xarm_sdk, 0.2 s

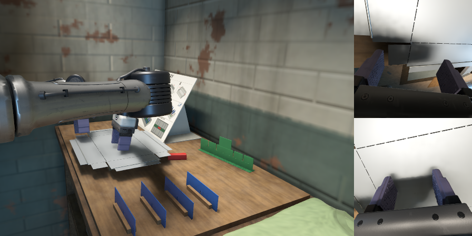R 578 -29 875, -16 8 -98, 45 89 0, 64. L 573 175 882, -13 -26 -96, -43 -85 29, 94. Camera -37 -682 1203, 80 54 -26, 57 -82 3
right.set_servo_cartesian([578.2, -28.9, 875.0, -179.9, -10.0, 153.2])
right.set_gripper_position(579)
left.set_servo_cartesian([573.4, 174.7, 882.5, 163.2, 0.3, -26.9])
left.set_gripper_position(850)

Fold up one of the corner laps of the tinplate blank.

right.set_servo_cartesian([577.2, -29.9, 858.8, -180.0, -10.0, 153.2])
left.set_servo_cartesian([570.3, 167.4, 863.4, 163.2, 0.2, -26.9])
